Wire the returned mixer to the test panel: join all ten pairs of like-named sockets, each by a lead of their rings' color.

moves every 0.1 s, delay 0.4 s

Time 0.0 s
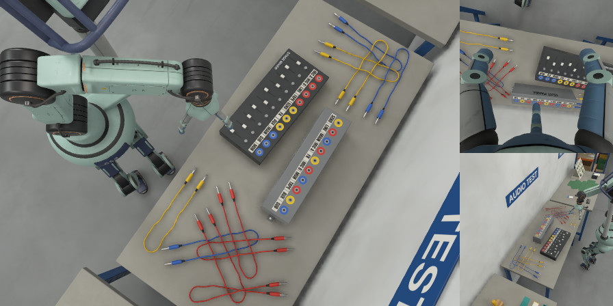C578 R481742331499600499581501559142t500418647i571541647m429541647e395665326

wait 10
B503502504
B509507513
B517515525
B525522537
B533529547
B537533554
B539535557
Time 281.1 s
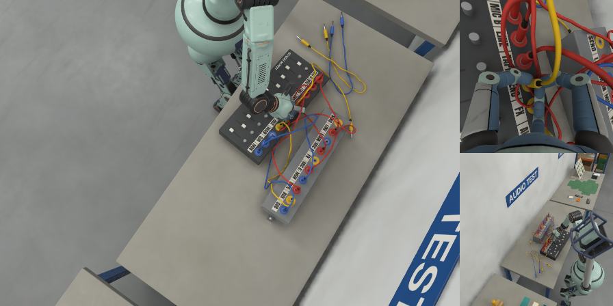C578 R561806359568572512524494403008t500485632i508508630m497508630e517688398

R503513501
hold
hold
R503515501
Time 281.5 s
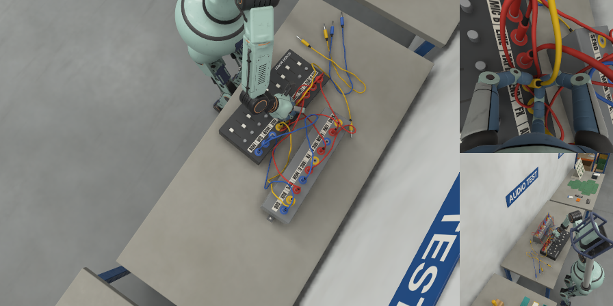C578 R561807359568573512524494403008t500485632i509508630m498508630e517688398

R503516501
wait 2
R502508500t500521485i480486481m516487480
R501501500t500510493i491492492m505494492
R500500500t500497499i505500500m490503500
R499499499t500492501i511504503m484506503
R493486497t500492501m482507503
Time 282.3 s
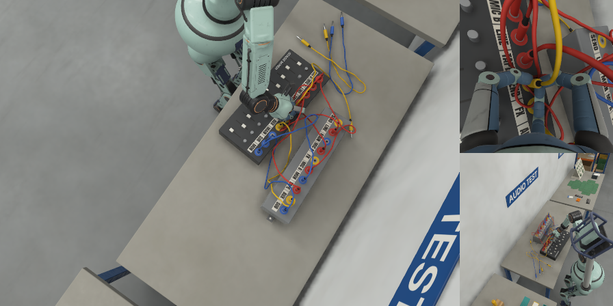C578 R561807359568573512524494403008t500485633i509508630m498508630e517688398

R485471494500499499500t500493500i509503503m479504504
R481457493499496500500t500497500i504501501m484503503
R482448493497492503500t500500499m491502502
R498451495494486510500t500502500m502499500
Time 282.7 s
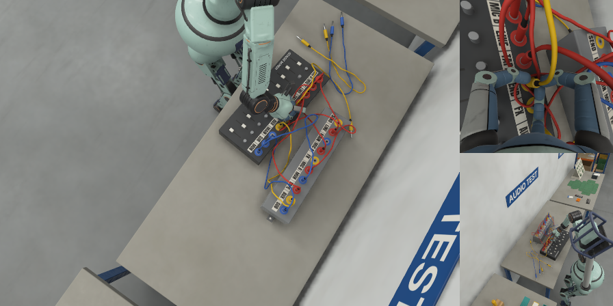C578 R561805359568573513524494403018t500480633i514510631m492510629e517688399

R518460496490480515500m506498499
R536468496486478517500
R546472494482478516500
R551470494480479514500
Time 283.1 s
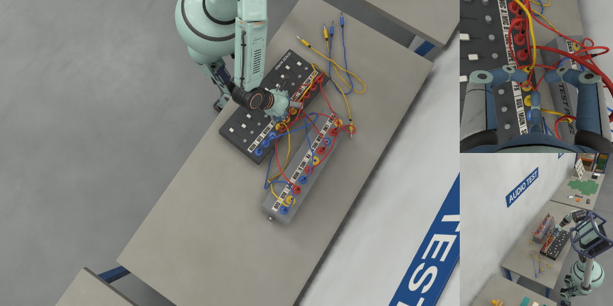C578 R554786356564576515532492406035t500476632i520511632m473513633e512680407

R554470494478480513500m501500500
R557479493477481513500
R560492493479483513500
R557513492483485512500
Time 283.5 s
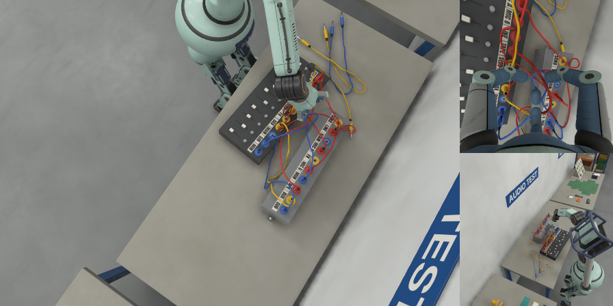C578 R569773353538592512563483425031t500477633i520511633m479511632e519675418

R551531492486487511500
R543544493490490510500
R536551495493491509500
R530557497495492508500
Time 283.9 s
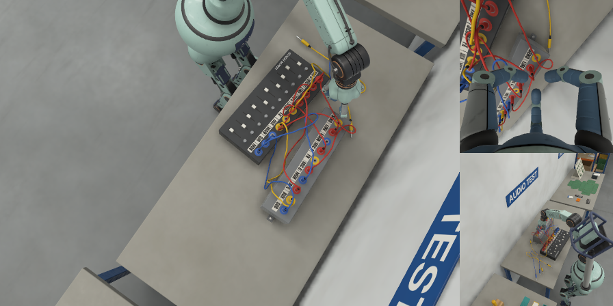C578 R594766350519598489585478452030t500477633i520511633m480511632e530676423

R525559500496493507500
R519556501497495506500
R512550502497496504500
R507538502498497502500
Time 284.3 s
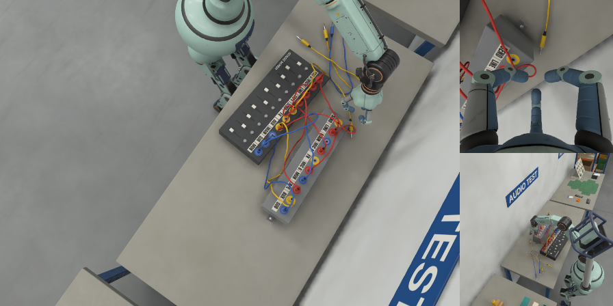C578 R612785347507597478594486469030t500477633i520511633m480511632e547688417

R503527502
R501514501
R499505500500500500500
hold
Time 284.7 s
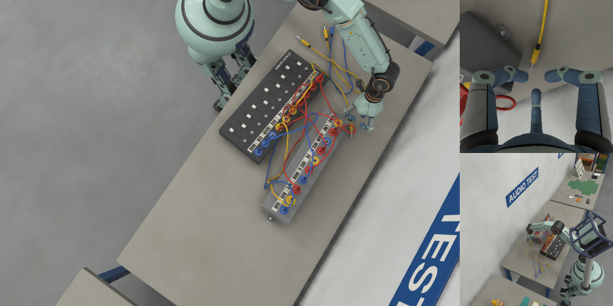C578 R619808348501596474597492477030t500477633i520511633m480511632e559703412

hold
R499508499499500500500
R499516499498500501500
R499520500
R500520500499501500500
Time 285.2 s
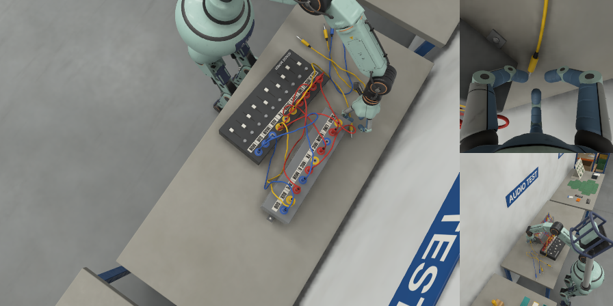C578 R620813348501596473597493478030t500477633i520511633m480511632e561707411

R499517499
R499512499
R500506500
hold
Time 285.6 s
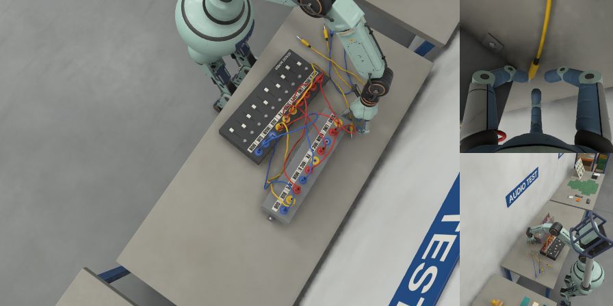C578 R620818348500596472597493478030t500477633i520511633m480511632e563710411

hold
hold
R500502500t500505500i497498501m504498500
R500503500
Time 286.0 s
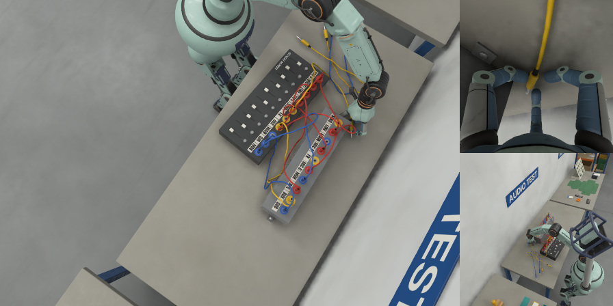C578 R619823348500596471597493477030t500477633i519511632m480511632e564713410

R499504499i497498501m504498500
R499504499t500498500i497498501m504497500
Ri498498502m504497500
R500504500i498498502m504497500
Ri498498502m504497500
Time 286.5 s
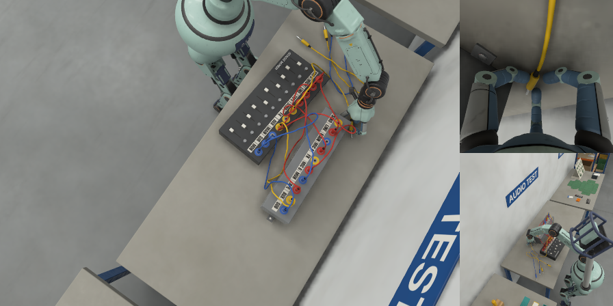C578 R620824348500596471597493477024t500481633i516510631m482511633e564713410

Ri498498502m505497500
Ri497498501m505497499
Ri501500501m505496499
Rm505496499
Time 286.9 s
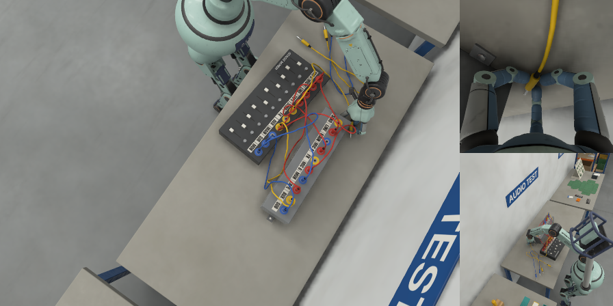C578 R620824348500596471597493477018t500480632i512507631m486509633e564713410

Rm505496499
Rm505496499
Rt500504499i497498499m504496496
Rt500510496i490494493m511492489
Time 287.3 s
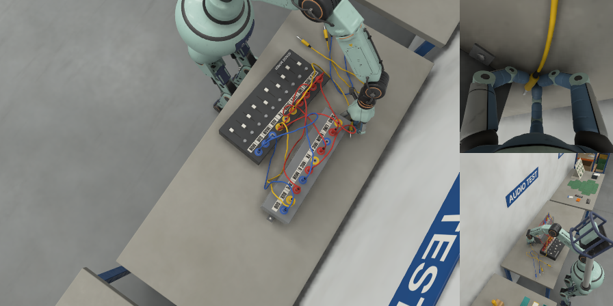C578 R620824348500596471597493477013t500479632i509506632m490507633e564713410

Rt500515492i484490486m517488482
Rt500516491i484490485m518487481
Rt500516491i483490485m518487482
hold
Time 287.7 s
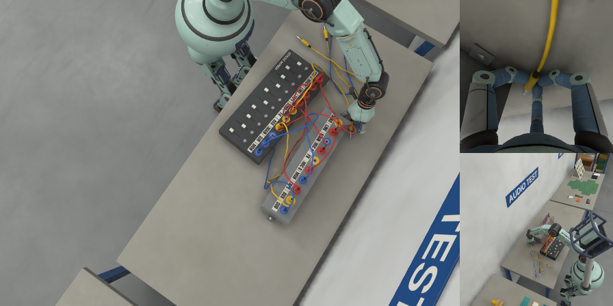C578 R620824348500596471597493477011t500479632i509506631m493506634e564713410

hold
Ri483489484
hold
Rm518487481
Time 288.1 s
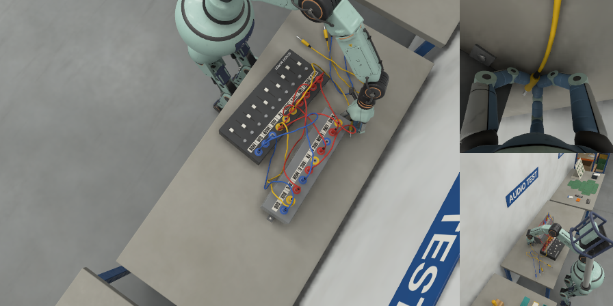C578 R619824348500596471597493477007t500482631i507505631m495506632e564713410

R500500500
R502487502
R504470505500501499500t500514492i485490486m516487484
R504453507502504496500t500511494i488492489m512489488
R502442508504506493500
R497439506507508490500i487492489m513489487
R492440503509510486500t500513492i485491486m515488484
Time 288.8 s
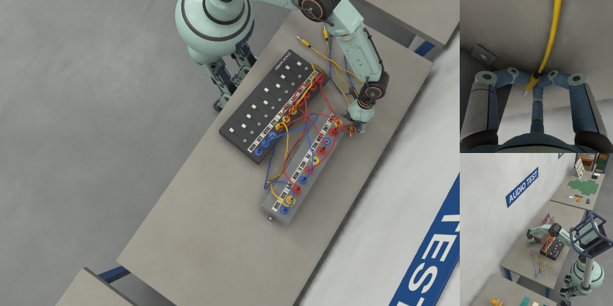C578 R620822348500596471597493477007t500482631i507505631m495506632e564712410

R488443500512513482500t500515491i484490484m517487482
R485447498515515479500t500515490i483489483m517486481
R485462497518515479500
R486476496519515479500
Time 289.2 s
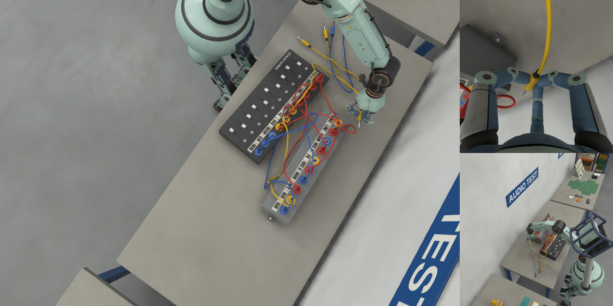C578 R621799351508597476594485468007t500482632i507505631m495506632e556698415

R489489496519516479500
R491498497519516479500
R493504497519516479500t500514492i485490485m516487483
R494506496519517480500i484490484
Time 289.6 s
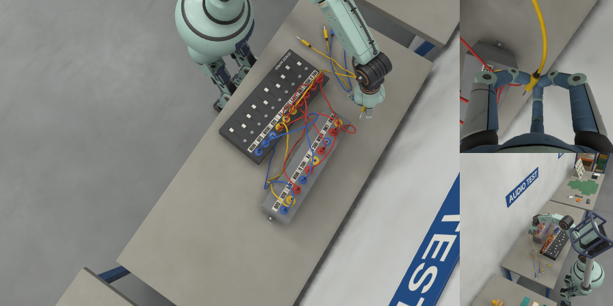C578 R615777352532594493577469444007t500482631i507505631m496506632e542686416

R495504496518519480500t500513493i485491487m515488485
R495502497516520480500t500511494i488492489m512489487
R494499496515521480500i487491488m513489486
R494496495513522480500i488492490m512489488
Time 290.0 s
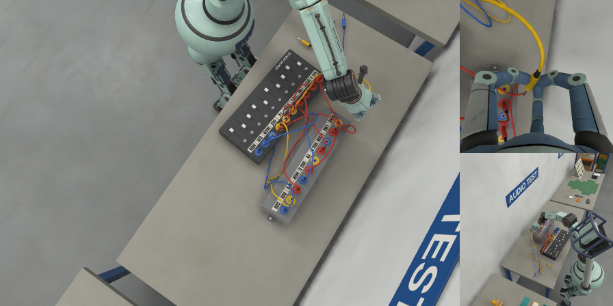C578 R612775351560580507550469419007t500482632i507505631m496506632e534684412

R493494494511524482500
R490493493510525483500
R487494493508526484500
R485500493506526485500
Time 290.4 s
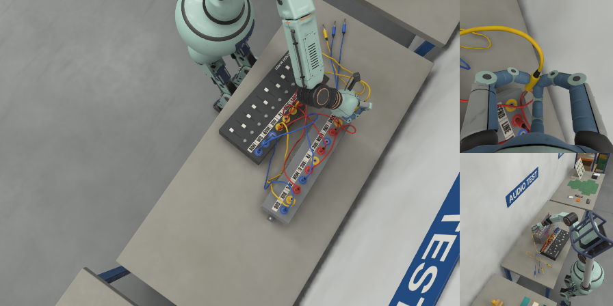C578 R611775349582557503516482403007t500482632i507505631m496506632e531685409

R485514494505522489500t500513492i486491487m514488485
R487526495503517493500t500514491i485490485m516487483
R491530497501511497500t500514492i485491487m515488486
R495525499500505499500t500512493i487492489m513489488
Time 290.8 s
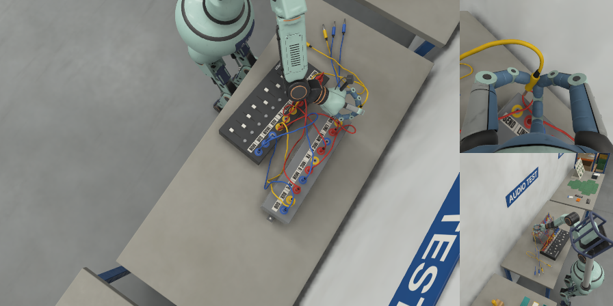C578 R607772346590536477476498403007t500482632i507505631m496506632e529682411

R498514500
R500505500
hold
hold
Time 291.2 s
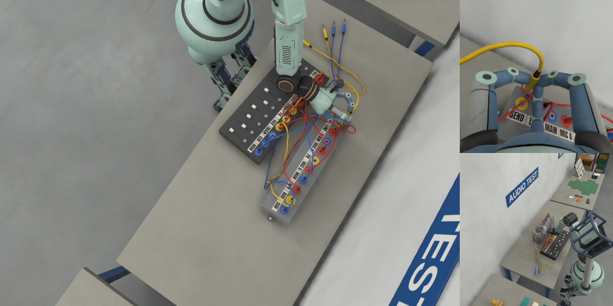C578 R601781343585528456452507412007t500482632i507505631m496506632e533686408

R501503501
R501505502
R500505501499500502500
R498503499498500504500
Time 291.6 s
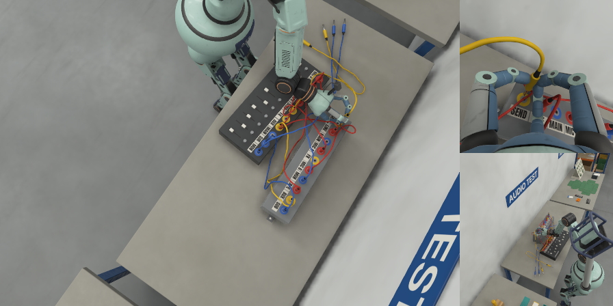C578 R601784343585527455451507413007t500482632i507505632m496506632e534688406

R496501497497500506500
R494500497496500508500
R494500497495500508500
R494499497496500507500
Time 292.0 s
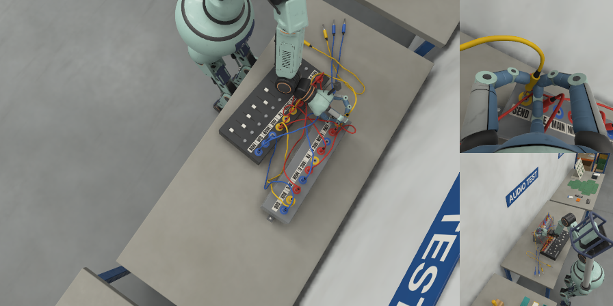C578 R601786343585528454451506413007t500482632i507505632m496506632e534689405

hold
hold
R502498501503500495500
R503496502505500491500
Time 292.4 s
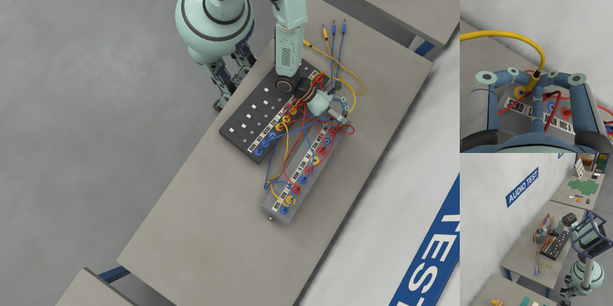C578 R599786342581534453451495413007t500482632i507505632m496506632e533687407

R503496501505500490500
R502497501505500491500
hold
hold
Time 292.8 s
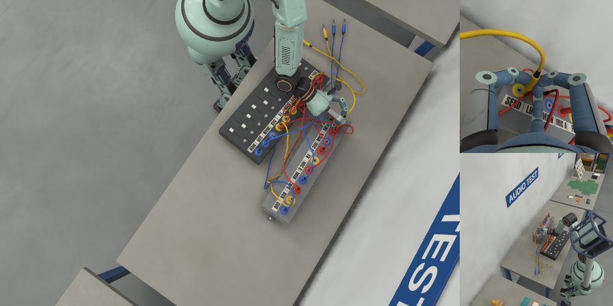C578 R598786342581534453451495413007t500482632i507505632m496506632e533686408

R501500500
R502501500500500501500
R503503500500500503500
R502504500501500504500
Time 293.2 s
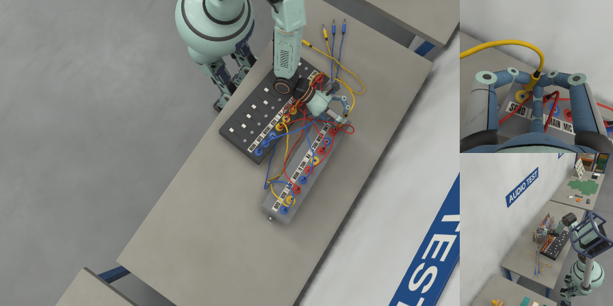C578 R599784343585528454451507413007t500482632i507505632m496506632e533688406

R501505500
R500506500
R500506499
R500506499
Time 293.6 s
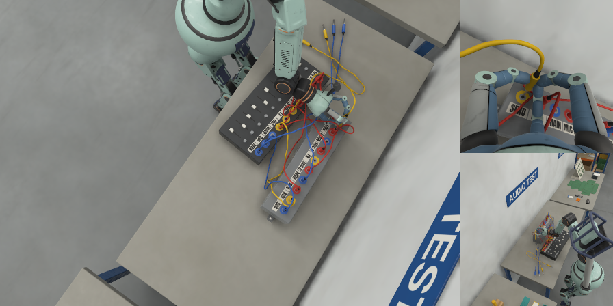C578 R600785343584529454451506413007t500482632i507505632m496506632e533688406

R499506500
R499505500
hold
R500501500
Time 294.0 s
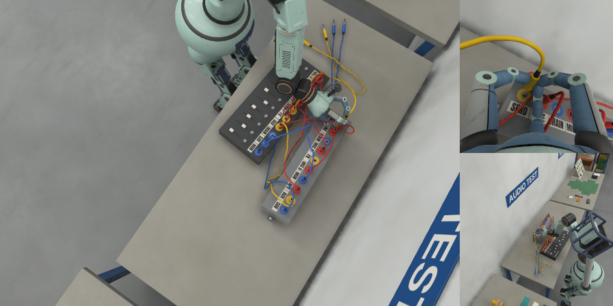C578 R600787342583531455451505413007t500482632i507505632m496506632e534689405

hold
hold
R499500500504500508500t500514492i485490486m515488485
R498501500508500515500t500516490i483489484m517487482
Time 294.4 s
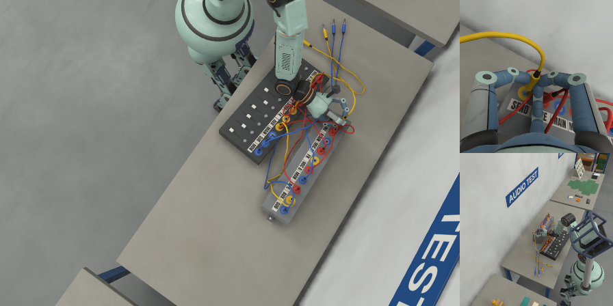C578 R600789342583532455451505413007t500482632i507505632m496506632e535690404

R497503500508500514500i482489484
R497506500506500510500i482489483m517486482
R498505499504500506500t500517489i480488481m518486480
Rt500519487i478487478m520484476
